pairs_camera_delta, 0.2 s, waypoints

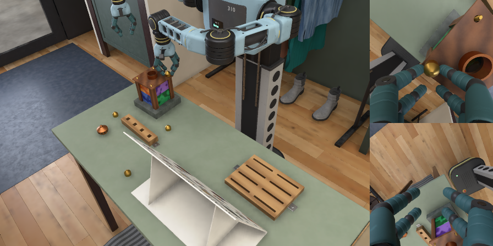R -270 -420 1450, 9 73 67, 98 -20 8, 34, tips 18 -25 132, 19 26 131, -19 25 131, -19 -25 131. L -71 -223 1336, 10 72 69, -99 2 12, 20, tips 18 18 131, 19 -18 131, -19 -15 130, -19 15 130. Base. Camera 895, -10 -73 -67

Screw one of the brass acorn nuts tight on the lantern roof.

R: position x=+0 y=+0 z=+0 grip=-1 index index_x=+0 index_y=+0 index_z=+0 middle middle_x=+0 middle_y=+0 middle_z=+0 ring ring_x=+0 ring_y=+0 ring_z=+0 | L: position x=+0 y=+0 z=+0 grip=-18 thumb thumb_x=+0 thumb_y=-15 thumb_z=-6 index index_x=+0 index_y=+21 index_z=-9 middle middle_x=+0 middle_y=+17 middle_z=-8 ring ring_x=+0 ring_y=-17 ring_z=-8 | base forward=+0 left=+0 turn_left=+0.0
